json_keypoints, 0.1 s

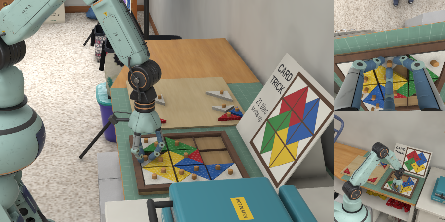R 401 -239 37, 0 0 -100, 62 79 0, 23, tips 0 -20 147, 17 10 147, -17 10 146. Base. Camera 249 -1655 842, 14 90 -42, 99 -14 2
{"arm": {"points": [400.5, -239.0, 156.7, 387.2, -256.0, 36.7, 413.8, -222.2, 36.7], "thumb": [0.0, -19.9, 146.5], "index": [16.5, 9.6, 146.5], "middle": [-16.9, 9.8, 146.1]}, "base": [0.0, 0.0, 0.000]}

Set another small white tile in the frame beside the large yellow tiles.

{"arm": {"points": [400.5, -239.0, 162.7, 386.9, -256.4, 42.7, 414.1, -221.8, 42.7], "thumb": [0.0, -20.9, 147.0], "index": [17.2, 10.0, 146.2], "middle": [-17.4, 10.0, 146.2]}}
